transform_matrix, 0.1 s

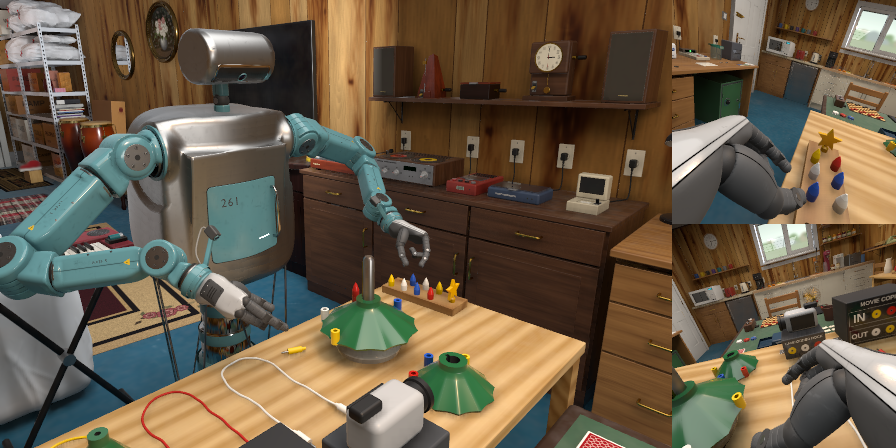R 477 -186 931, 31 76 -57, 93 -37 0, 44, tips 15 6 125, 15 87 126, 6 44 74. L 433 304 882, 48 -66 -57, -81 -59 0, 13, tips 15 -27 125, 15 -66 126, 6 -43 74. Base. Camera 1116 -676 1345, -67 68 -29, 72 70 -2
right matrix: 0.213 0.927 0.307 0.477 0.532 -0.374 0.759 -0.186 0.819 0.002 -0.574 0.931; gripper: 0.044; thumb: 0.015 0.006 0.125; index: 0.015 0.087 0.126; middle: 0.006 0.044 0.074
left matrix: 0.340 -0.808 0.482 0.433 -0.464 -0.590 -0.661 0.304 0.818 0.001 -0.575 0.882; gripper: 0.013; thumb: 0.015 -0.027 0.125; index: 0.015 -0.066 0.126; middle: 0.006 -0.043 0.074
base: 0.000 0.000 0.000

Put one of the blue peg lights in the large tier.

right matrix: 0.213 0.927 0.307 0.477 0.532 -0.374 0.759 -0.186 0.819 0.002 -0.573 0.931; gripper: 0.043; middle: 0.006 0.044 0.075
left matrix: 0.341 -0.807 0.482 0.436 -0.464 -0.590 -0.661 0.300 0.818 0.001 -0.576 0.878; gripper: 0.012; middle: 0.006 -0.044 0.074
